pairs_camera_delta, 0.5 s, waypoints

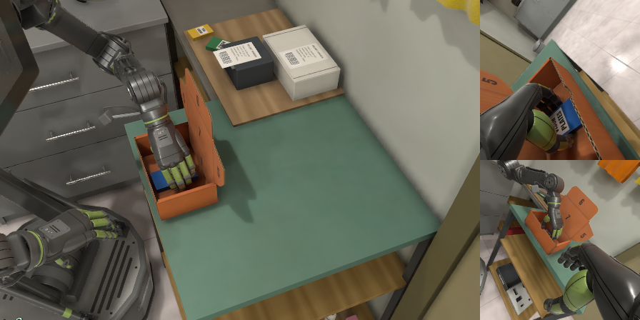R -292 158 951, 14 49 86, 60 -73 32, 70, tips 15 4 125, 21 89 126, 4 89 125, -13 90 122, -27 91 109. L -160 37 1208, 14 60 79, -36 -71 61, 51, tips 16 -12 124, 21 -78 125, 4 -78 126, -13 -77 122, -27 -74 109. Base. Camera 1728, -1 -64 -77

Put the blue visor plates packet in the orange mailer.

R: position x=+0 y=+0 z=+0 thumb thumb_x=+0 thumb_y=+1 thumb_z=+0 index index_x=+0 index_y=+0 index_z=+0 ring ring_x=+0 ring_y=+0 ring_z=+0 little little_x=+0 little_y=+0 little_z=+0 | L: position x=+1 y=+0 z=+0 rotation rx=+0.1 ry=+0.0 rz=+0.0 grip=+11 thumb thumb_x=+0 thumb_y=+3 thumb_z=+0 index index_x=+0 index_y=-8 index_z=+0 middle middle_x=+0 middle_y=-6 middle_z=+0 ring ring_x=+0 ring_y=-8 ring_z=+0 little little_x=+0 little_y=-13 little_z=+0
